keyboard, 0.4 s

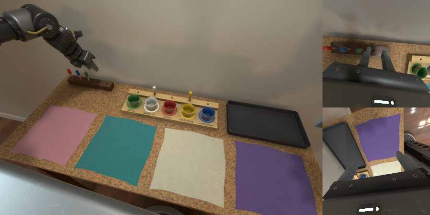R 413 352 171, 1 100 0, -26 0 -96, 110. L -334 467 628, 15 90 40, 94 0 -35, 31. Base. Head 16 51. Camera 1445, 0 78 63, 100 0 0

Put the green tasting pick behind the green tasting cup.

L> a41 f19 w11 q2
